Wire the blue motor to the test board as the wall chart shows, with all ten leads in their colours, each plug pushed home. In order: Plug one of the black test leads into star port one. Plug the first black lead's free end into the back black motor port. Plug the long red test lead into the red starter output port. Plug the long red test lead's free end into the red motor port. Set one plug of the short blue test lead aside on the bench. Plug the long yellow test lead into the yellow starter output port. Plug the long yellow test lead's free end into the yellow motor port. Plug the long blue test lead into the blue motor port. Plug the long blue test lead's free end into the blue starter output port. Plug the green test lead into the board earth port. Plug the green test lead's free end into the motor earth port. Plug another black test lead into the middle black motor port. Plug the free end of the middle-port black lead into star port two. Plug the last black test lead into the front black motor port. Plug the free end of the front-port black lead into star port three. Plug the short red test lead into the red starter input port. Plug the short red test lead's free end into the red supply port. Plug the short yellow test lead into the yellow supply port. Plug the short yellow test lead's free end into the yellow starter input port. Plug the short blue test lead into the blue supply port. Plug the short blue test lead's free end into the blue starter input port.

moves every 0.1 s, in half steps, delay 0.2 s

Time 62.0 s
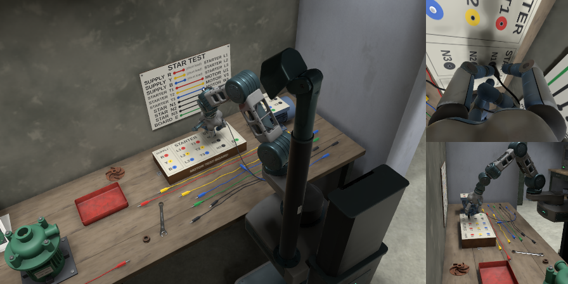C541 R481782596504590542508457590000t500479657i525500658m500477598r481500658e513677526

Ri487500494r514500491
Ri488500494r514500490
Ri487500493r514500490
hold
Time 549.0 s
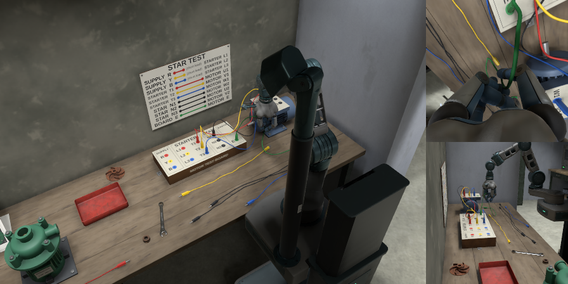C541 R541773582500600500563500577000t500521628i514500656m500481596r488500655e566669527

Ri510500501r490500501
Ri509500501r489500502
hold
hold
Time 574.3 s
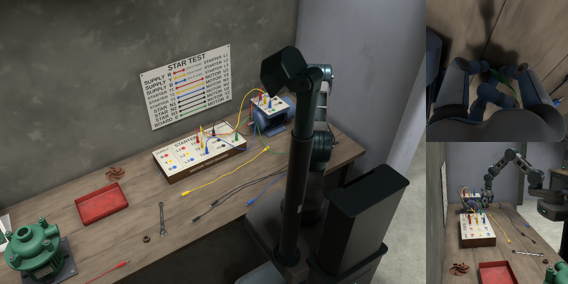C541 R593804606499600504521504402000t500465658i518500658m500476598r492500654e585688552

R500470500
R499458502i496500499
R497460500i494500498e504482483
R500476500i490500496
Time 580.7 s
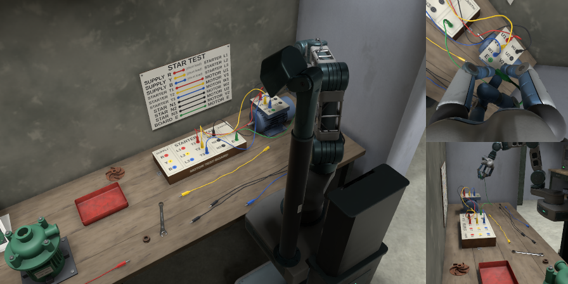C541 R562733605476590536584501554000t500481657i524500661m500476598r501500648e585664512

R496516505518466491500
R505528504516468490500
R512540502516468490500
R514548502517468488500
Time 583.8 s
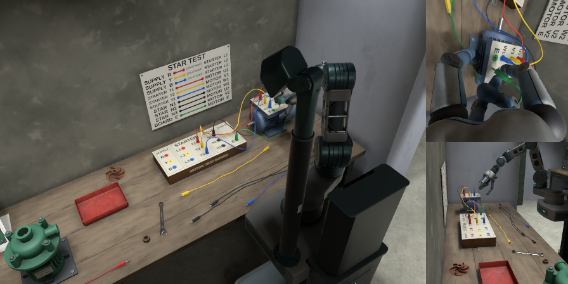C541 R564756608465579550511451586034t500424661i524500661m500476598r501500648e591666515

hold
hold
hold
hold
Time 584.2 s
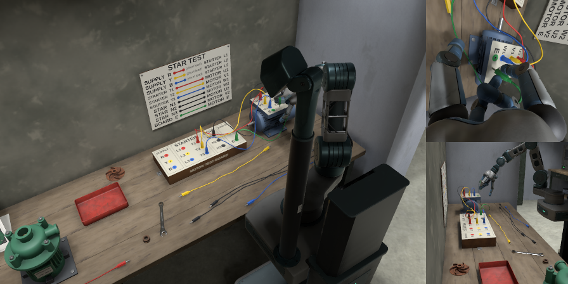C541 R564756608465579550511451586051t500406657i524500661m500476598r501500648e591666515

hold
hold
hold
hold
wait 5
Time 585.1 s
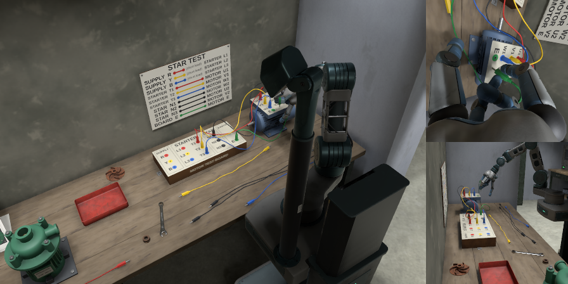C541 R564756608465579550511451586051t500406657i524500661m500476598r501500648e591666515

hold
hold
hold
hold
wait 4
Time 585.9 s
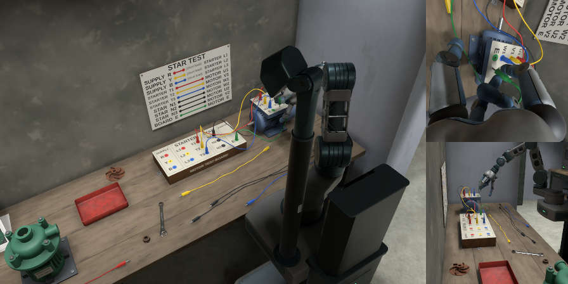C541 R564756608465579550511451586051t500406657i524500661m500476598r501500648e591666515

hold
hold
hold
hold
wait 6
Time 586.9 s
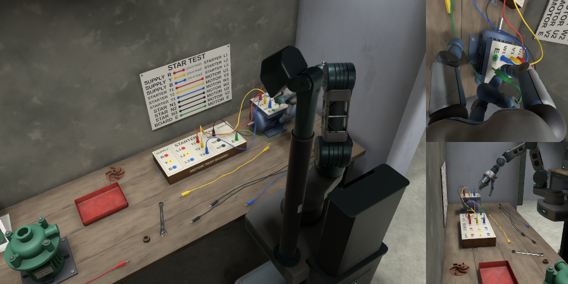C541 R564756608465579550511451586051t500406657i524500661m500476598r501500648e591666515

hold
hold
hold
hold
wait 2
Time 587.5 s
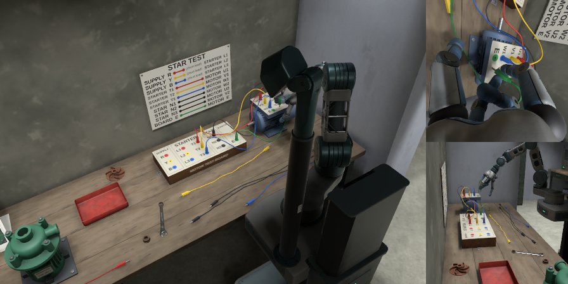C541 R564756608465579550511451586051t500406657i524500661m500476598r501500648e591666515

hold
hold
hold
hold
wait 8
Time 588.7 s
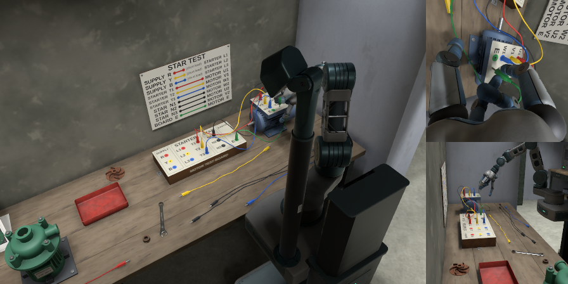C541 R564756608465579550511451586051t500406657i524500661m500476598r501500648e591666515

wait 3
R490506502503500500500
R481514505507500501500
R471522507510500501500
R468526510512500502500
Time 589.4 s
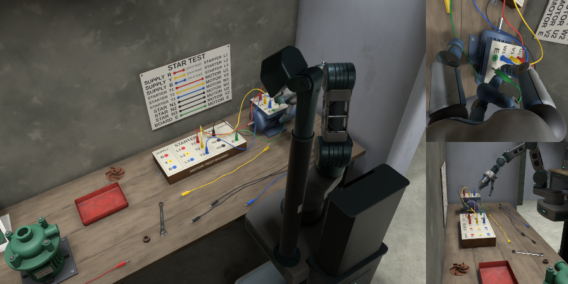C541 R564756608465579550511450586051t500406657i524500661m500476598r501500648e591666515

R478524510
R491518508
R499512507
R501508508
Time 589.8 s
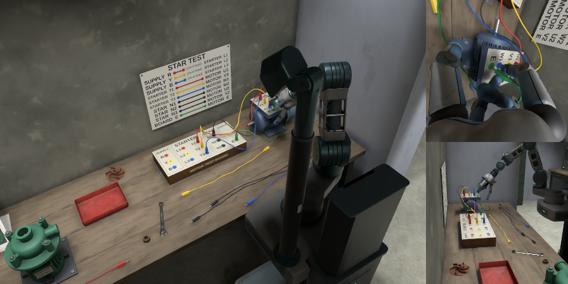C541 R558761610464575555511445582051t500406657i524500661m500476598r501500648e589667519

R499506507
R501506506
R500506503
R502508501
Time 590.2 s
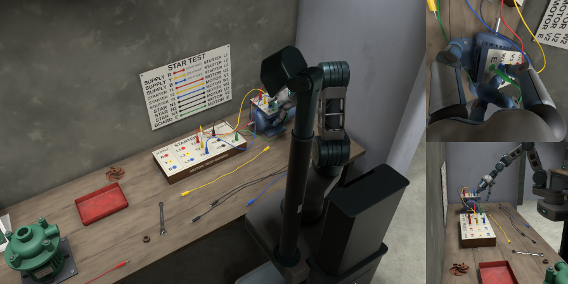C541 R558763612464575555511445583051t500406657i524500661m500476598r501500648e588668521

hold
hold
R500502500
hold
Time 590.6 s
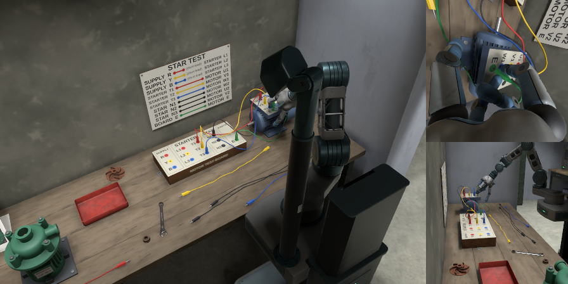C541 R558764612464575555511444582051t500406657i524500661m500476598r502500648e589669522

hold
R500502503500492500500
R500502503500484500500
R502502504500478500500
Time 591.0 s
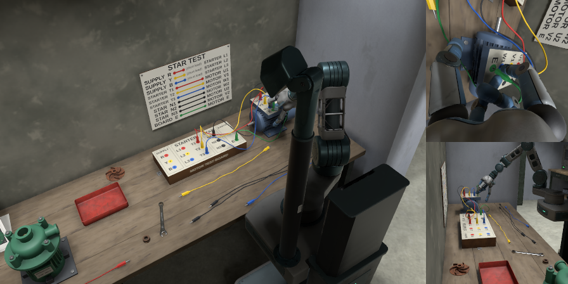C541 R558765612464575555511445582051t500406657i524500661m500476598r502500648e589669522

R502502504500474500500
R502504504500478500500
hold
R500504500500506500500
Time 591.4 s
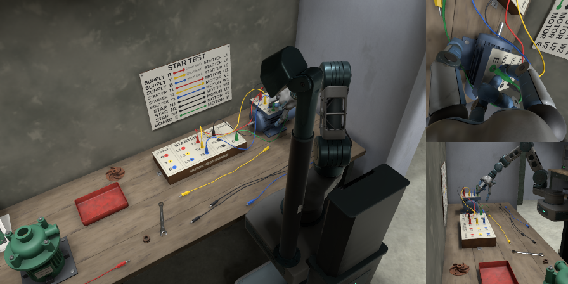C541 R558765612456575549499445583051t500406657i524500661m500476598r502500648e592671526

R498504496500520500500
R498504496501528498500e482488477
R498504496501530498500
R498506496500530500500
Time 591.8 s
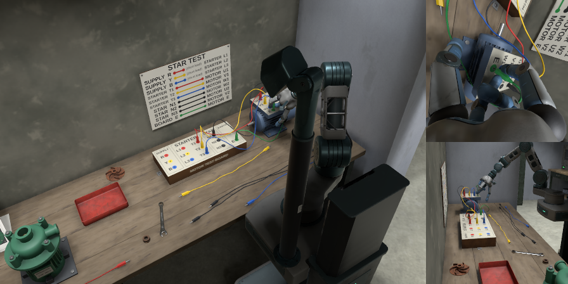C541 R558765612457575550500445583051t500406657i524500661m500476598r502500647e592671526

R495506496500528500500
R497506497498522499500
R498506499498514499500
R500504500500498500500
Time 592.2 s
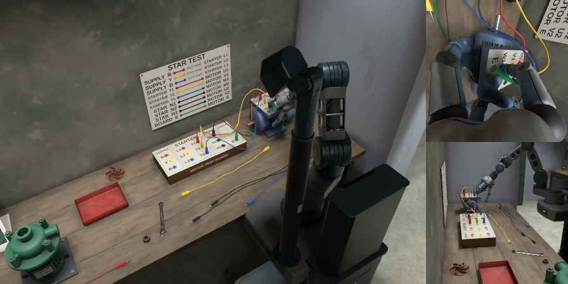C541 R558765612468574559518444581051t500406657i525500661m500476598r502500647e588668521

R500502503500482500500
R502504504501472498500
R503504505501468498500
R502502504500470500500
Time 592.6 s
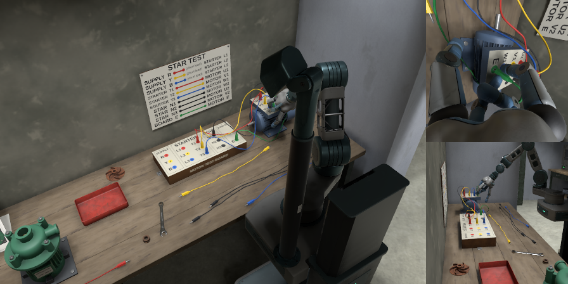C541 R558766612468575558517444581051t500406657i525500661m500476598r502500647e587669522

R502502504500478500500
R500504503500496500500
R498504499500514500500
R497504497500520500500
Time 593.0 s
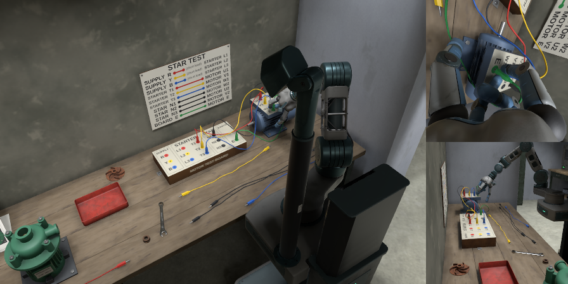C541 R558766612457575551500444583051t500406657i525500661m500476598r502500647e592672526

R497502497500518500500
R498502499498512499500
hold
hold
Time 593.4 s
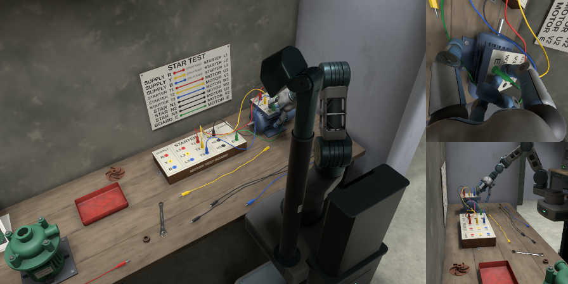C541 R558766612462575555509444582051t500406657i525500661m500476598r502500647e590670524

Rt500498499i506500500r494500505
Ri509500500r492500506
Ri509500500r490500507
Rt500499500r491500506
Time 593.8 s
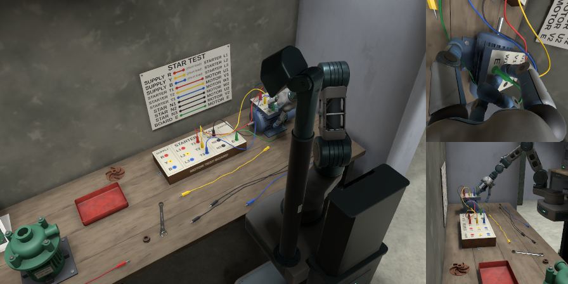C541 R558766612464575555511444582052t500406657i526500661m500476598r502500648e589670523

R500500500i500500499r499500502
Ri498500498r503500499
Ri498500498r505500498
Ri500500498
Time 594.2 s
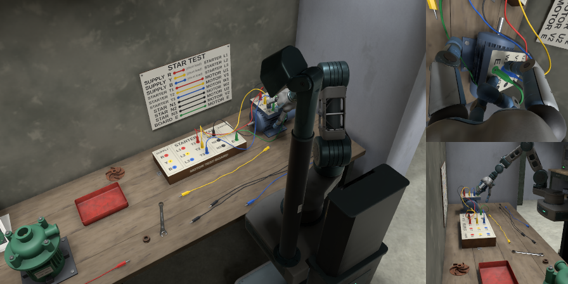C541 R558767612464575555511444582054t500404656i534500661m500476598r492500655e589670524

hold
hold
R500494500
R498486499
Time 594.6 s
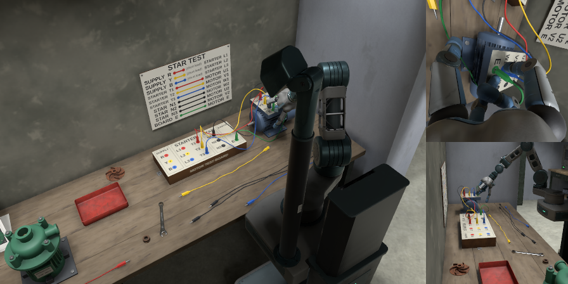C541 R558767612464575555511444582054t500404656i532500658m500476598r496500653e589670524

R498482499502500501500
R500484500
R500490500
hold
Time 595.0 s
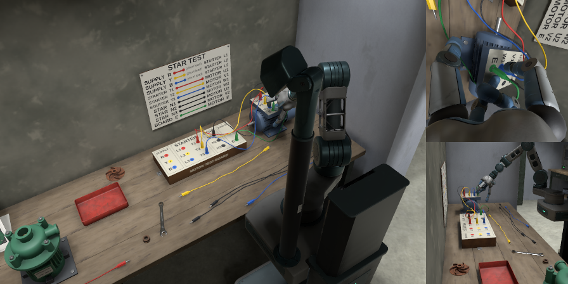C541 R558764612464575556511444582054t500404656i532500658m500476598r496500653e589669522

hold
R500500500
Ri496500499r491500502
Rr493500500
Rr492500501
Rr490500502
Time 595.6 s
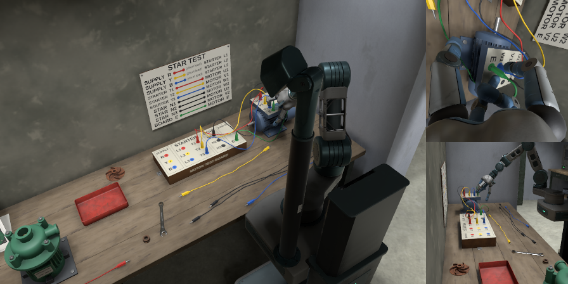C541 R558763612464575556511444582054t500404656i532500658m500476598r495500654e589669521

Ri499500500r489500503
hold
hold
Rr498500501
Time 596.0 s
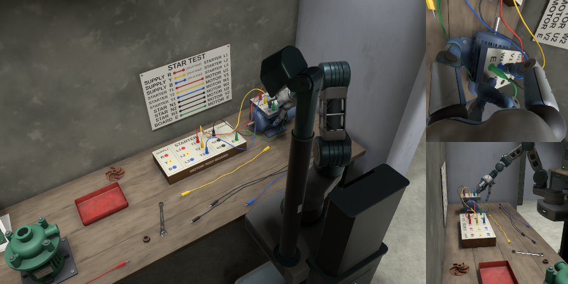C541 R558763612464575556511444582054t500404656i529500657m500476598r483500656e589669521

hold
hold
R494494501493502486500
R490488499486506473500
R484484500483508465500
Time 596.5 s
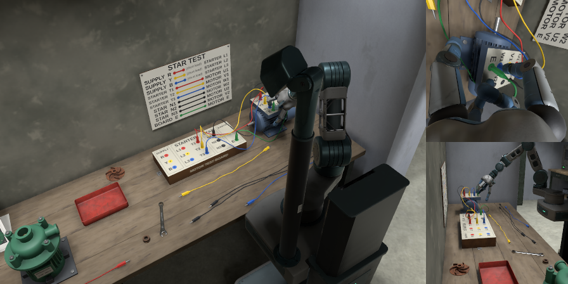C541 R558763612465575555511445583054t500404656i528500657m500476598r478500658e589669521

R486484501484508463500
R486484501484508463500
R486486498486508467500
R490490499491506480500
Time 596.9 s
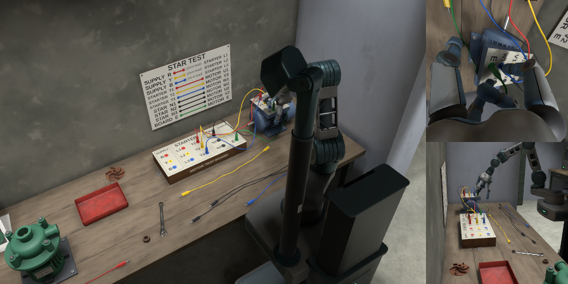C541 R556760612487587547502453588054t500404656i528500657m500476598r478500658e580667520

hold
R502498501500502497500
hold
hold
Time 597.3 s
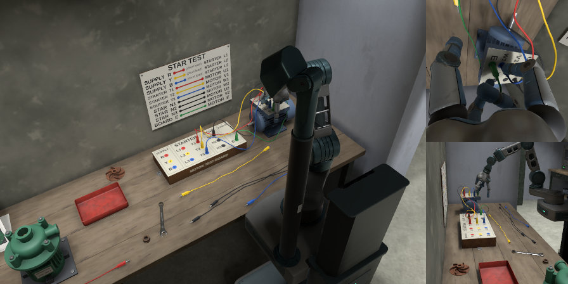C541 R555759611499591542499458591054t500404656i528500657m500476598r478500658e573667522

Ri493500501r507500500
Ri487500496r516500492
Ri484500493r516500492
Ri484500492r515500491
